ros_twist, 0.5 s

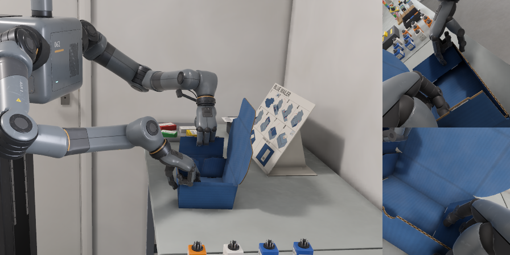R 529 -103 59, 1 18 -98, 97 25 5, 25, tips 23 29 122, 28 97 124, 6 44 74, -13 40 66. L 552 102 122, -4 14 -99, -31 94 15, 1, tips 18 -27 111, 24 -42 104, 6 -46 65, -14 -43 56. Base. Camera 764 -1369 600, -16 95 -27, 98 18 5

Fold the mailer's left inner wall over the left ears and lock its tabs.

right_twist: {linear: {x: 0.000, y: 0.000, z: 0.000}, angular: {x: 0.00, y: 0.00, z: 0.00}}
right_gripper: {position: 0.025}
right_thumb: {thumb_x: 0.000, thumb_y: 0.000, thumb_z: 0.000}
right_index: {index_x: 0.000, index_y: 0.000, index_z: 0.000}
right_middle: {middle_x: 0.000, middle_y: 0.000, middle_z: 0.000}
right_ring: {ring_x: 0.000, ring_y: 0.000, ring_z: 0.000}
left_twist: {linear: {x: 0.000, y: 0.000, z: 0.000}, angular: {x: 0.00, y: 0.00, z: 0.00}}
left_gripper: {position: 0.089}
left_thumb: {thumb_x: -0.004, thumb_y: 0.099, thumb_z: 0.040}
left_index: {index_x: 0.013, index_y: -0.141, index_z: 0.054}
left_middle: {middle_x: 0.000, middle_y: -0.114, middle_z: 0.120}
left_ring: {ring_x: 0.000, ring_y: 0.003, ring_z: 0.013}
cmd_vel: {linear: {x: 0.000, y: 0.000}, angular: {z: 0.000}}
